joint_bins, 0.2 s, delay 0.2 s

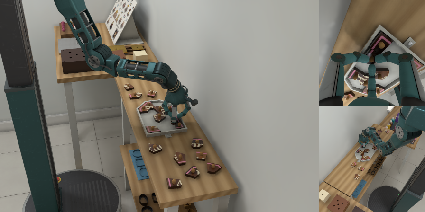R joints 34 19 75 27 -63 135, 485 -222 23, 0 0 -100, -100 -9 0, 17, tips 0 -16 137, 15 8 137, -15 9 137. Torso joints 812. Base. Camera 80 -1349 856, 24 81 -54, 96 -27 3

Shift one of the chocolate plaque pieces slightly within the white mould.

128 128 126 128 129 127 15 128 129 128 127 128 128 129 128 127 128 128 128 128
